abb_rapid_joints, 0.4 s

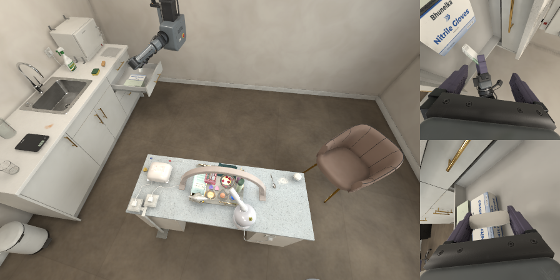R joints 29 23 -65 83 -9 -27 -92, 557 16 779, 61 50 -62, 14 -83 -54, 75. L joints 61 63 -107 119 10 -20 -16, 476 141 907, 64 -57 -51, 47 -22 85, 94. Torso joints 444. Base. Camera -994 1919 2246, 17 -55 -82, -96 -29 0
T_ROB_R: MoveAbsJ [29.5,23.5,-64.6,82.7,-8.9,-27.3,-92.0], vmax, fine, tool0;
T_ROB_R: g_MoveTo 75.2;
T_ROB_L: MoveAbsJ [61.3,63.3,-107.2,119.3,9.9,-20.3,-16.2], vmax, fine, tool0;
T_ROB_L: g_MoveTo 93.6;
Set_torso [443.6];
Set_base [0.0,0.0,0.0];

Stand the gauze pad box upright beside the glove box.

T_ROB_R: MoveAbsJ [23.5,23.4,-55.8,79.5,-11.1,-7.6,-76.3], vmax, fine, tool0;
T_ROB_R: g_MoveTo 73.2;
T_ROB_L: MoveAbsJ [60.5,61.3,-107.1,117.2,10.4,-20.1,-16.2], vmax, fine, tool0;
